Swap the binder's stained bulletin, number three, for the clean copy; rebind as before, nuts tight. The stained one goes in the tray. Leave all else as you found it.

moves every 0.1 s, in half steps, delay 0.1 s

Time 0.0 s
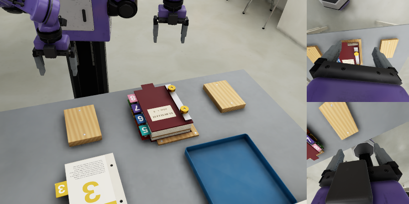C543 R431636427500600500400500495094e365583479 L524627473500600500600500504094e461555526

hold
B500500503
B501500510
B502500522
L501500501 B503500533
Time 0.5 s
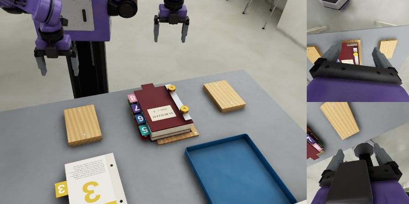C543 R433636427500600500400500493094e365583478 L525627475500600500600500506094e461555526

R504500501 B504500543
L503500503 B504500552
B505500560
R501500501 B506500567
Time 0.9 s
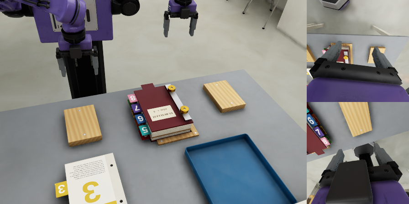C543 R451637429500600500402500480094e376583471 L536627489500600500598500519094e465555530

L501500501 B507500573
R503500500 B506501577
L501500501 B507501580
B507501581
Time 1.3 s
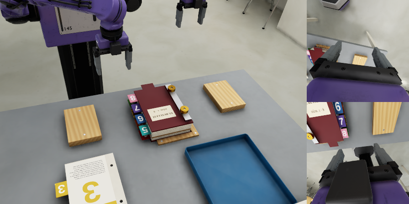C543 R479637437500600500409500459094e396583462 L549628514500600500592500540094e470555538

L500500503 B507501581
B507501580
L499500501 B507501577
B506501572
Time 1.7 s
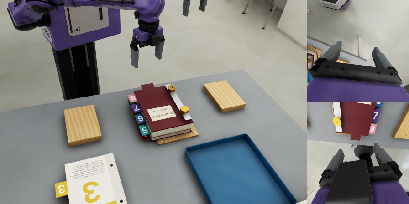C543 R507636452500600500421500439094e420583457 L556627544500600500579500561094e474555549

B505501566
B505500559
L499498499 B505500551
R499500499 B504500542
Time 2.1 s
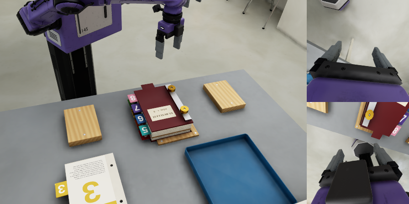C543 R526636469500600500434500425094e440583457 L557628568500600500567500575094e475555558

L500500497 B503500532
R497500497 L500500497 B501500521
B501500510
R496500496 L499498496 B506500503
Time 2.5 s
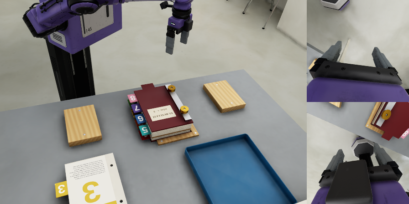C543 R533637478500600500440500420094e451583459 L556628579500600500560500580094e475555563

R499500496 B519500500
B534500499
B547500499
B553500499
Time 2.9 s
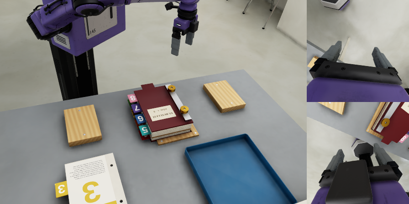C543 R540636472501600500441500420094e457583454 L563627573501600500560500580094e481555559

B553500499
B546500499
B534500500
B518500500
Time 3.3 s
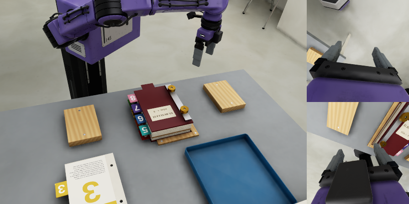C543 R558637459500600500440500420094e474583441 L581628560500600500560500580094e498555546

B505500495
B501500485
B502500472
L501500496 B505500458
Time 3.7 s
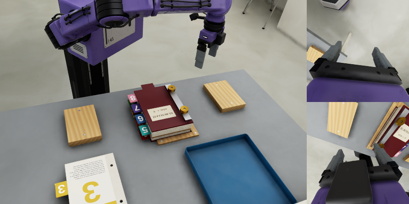C543 R557636455500600500438500421094e476583438 L584627555500600500562500578094e503555542

R503504491 L505502491 B507500446
B509500436
L497498497 B509500429
R496498499 L496498499 B510499425
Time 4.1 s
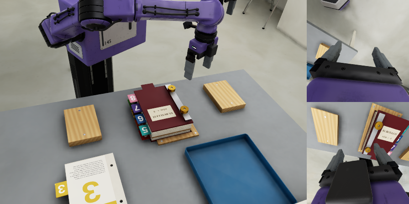C543 R546637435500600500426500433094e464583433 L589628530500600500574500567094e506555532

B510499423
B510499424
B509499427
B508499434
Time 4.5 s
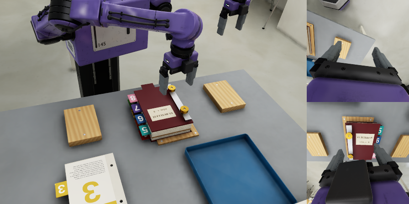C543 R525637412500600500413500451094e445583429 L588628495500600500587500549094e508555516

B507500443
B506500454
R503500503 B505500465
R503500503 L503500503 B503500479
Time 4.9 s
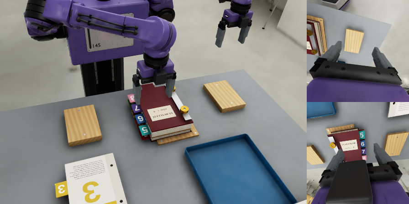C543 R508636400500600500406500465094e430583429 L583627472500600500594500534094e507555504

hold
R504498504 L503500506
hold
R501500501
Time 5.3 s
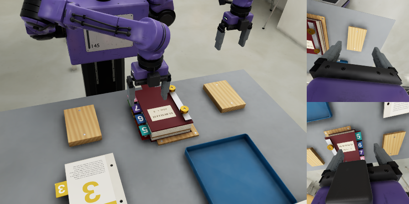C543 R505636399500600500405500467094e427583429 L582627469500600500595500532094e506555501

hold
hold
hold
hold
hold
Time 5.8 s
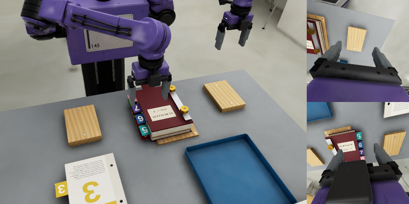C543 R506637399500600500405500467094e427583429 L582627469500600500595500532094e507555502

R499502499497500500500
R497506494492500503500
R496514490483500506500
R494520480473502508500
R495526468462502508500e503482517
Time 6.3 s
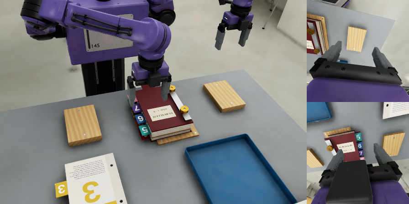C543 R505637398499600497405498467094e427583430 L582627469500600500595500532094e507555502

R493530455452502507500e505476521
R492532445445500505500e505474524
R493532438439496503500e503472525
R493532435435492498500e501470528
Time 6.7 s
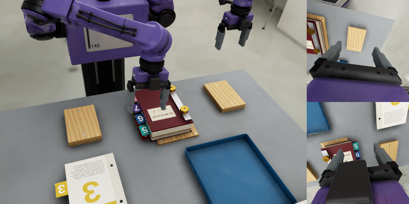C543 R504642392494596474405487470094e428580432 L582627469500600500595500532094e507555502

R495530436435486496500e501468531
R493532444438480490500e501464537
R492536453445472488500e499462541
R492542470453464485500e497462541
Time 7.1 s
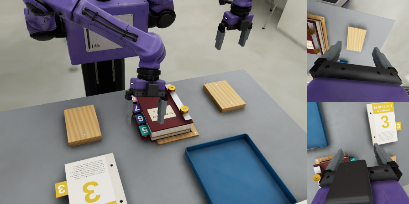C543 R503647382497582443407477471094e428575437 L582627469500600500595500532094e507555502

R504544487467454479500e491468533
R528540511484444471500e481476517
R560526538501432462500e467484499
R595504572515420456500e454494481
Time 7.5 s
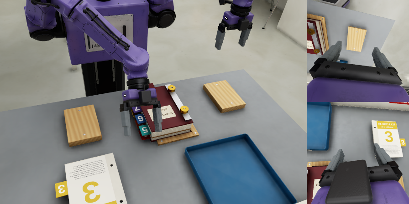C543 R504653378519567428413478457094e428570442 L582627469500600500595500532094e507555502

R618476605523408453500e444504469
R620450632529402453500e437512459
R598436652532398458500e431518456
R561434661532396470500e430522455
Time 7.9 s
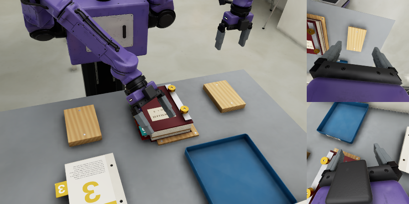C543 R520652391562562452438502422094e420570439 L582628469500600500595500532094e507555502

R519442659529398484500e427526455
R477454648524402498500e427530458
R440470626517408511500e427532460
R407488599508416524500e429534465
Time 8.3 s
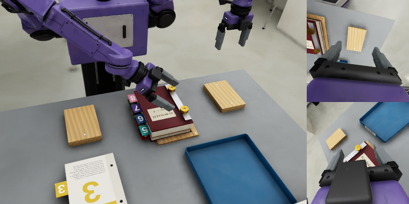C543 R527643415583556502488522403094e410573433 L582627469500600500595500532094e507555502

R384504566498426534500e431534467
R366520532490436543500e434534473
R358530497481448548500e437534476
R354534467474458553500e442534480
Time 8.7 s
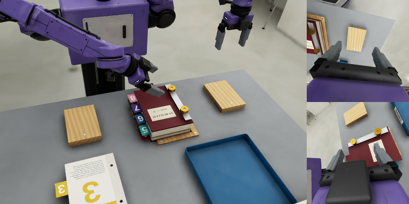C543 R512642429565567535525525406094e399577428 L582627469500600500595500532094e507555502

R356534442468468553500e446534484
R360530423464478552500e449532487
R368526409461486549500e455530490
R376518403458494546500e457526492
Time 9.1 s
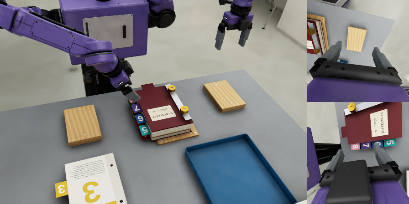C543 R489648424537586534537520409094e390582426 L582628469500600500595500532094e507555502

R389510405460498542500e465524494
R402504409463502536500e469522495
R416498417467504532500e474518498
R431496428471504525500e479514499
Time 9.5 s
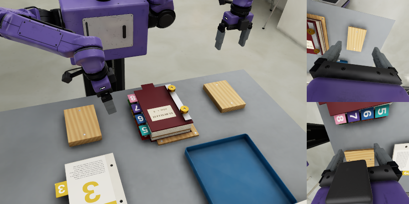C543 R471651410514598516536510407094e383586425 L582627469500600500595500532094e507555502

R445494442476504519500e484510499
R462494458483504514500e489506500
R477494475489504509500e493504499
R488496486
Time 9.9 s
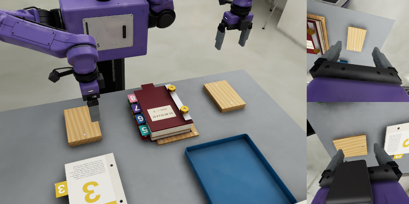C543 R461650400502600503533502406094e380588425 L582627469500600500595500532094e507555502

hold
R499500499
hold
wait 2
L494506497503502503500
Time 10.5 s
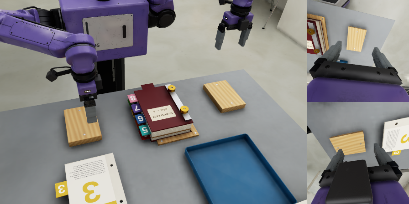C543 R459650398500600500532500405094e380589425 L582627469500600500595500532094e507555502

L483516495504506507500
L467528488507514515500e517498500
L450542485513520524500e528496502
L432552482518528531500e538496504
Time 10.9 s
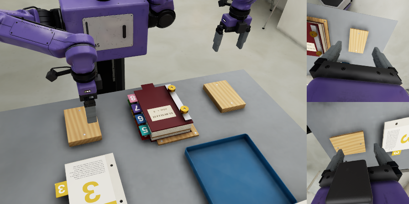C543 R459650399500600500532500405094e380589425 L579630468496600503596503528094e507555501

L413560480521536539500e547496501
L394562481523544545500e552496500
L378558485526552550500e561498500
L365552493526562553500e571500501
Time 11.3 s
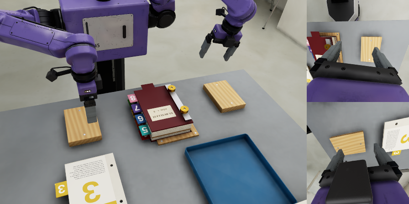C543 R459650399500600500532500405094e380589425 L566639465478596517597520511094e514555501

L359544503527576556500e579502501
L360536513524594562500e589508500
L369530521515614568500e599514495
L385528528504638576500e609526491
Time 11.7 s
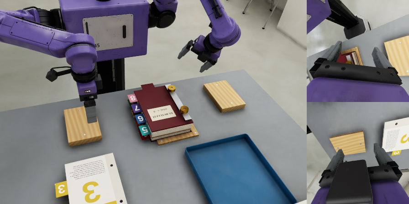C543 R459650399500600500532500405094e380589425 L544647466464583543584549478094e525555501

L406528529489660589500e617536488
L428530523476672599500e621546486
L448528511467674604500e619554486
L465526496461668604500
